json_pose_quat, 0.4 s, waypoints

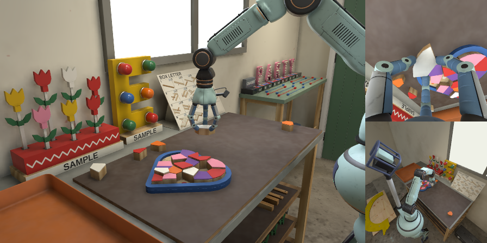R 519 202 134, 0 0 -100, -51 86 0, 44, tips 0 -31 147, 26 15 147, -26 14 146. Base. Camera -68 1036 481, 61 -73 -31, -77 -64 -2
{"arm": {"position": [0.519, 0.202, 0.134], "rotation": [0.001, 0.264, -0.965, 0.002], "gripper": 0.044, "thumb": [0.000, -0.031, 0.147], "index": [0.026, 0.015, 0.147], "middle": [-0.026, 0.014, 0.146]}, "base": [0.000, 0.000, 0.000]}

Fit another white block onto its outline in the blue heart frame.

{"arm": {"position": [0.566, 0.297, 0.108], "rotation": [-0.001, 0.471, -0.882, -0.001], "gripper": 0.030, "thumb": [0.000, -0.025, 0.145], "index": [0.019, 0.011, 0.144], "middle": [-0.020, 0.010, 0.144]}}
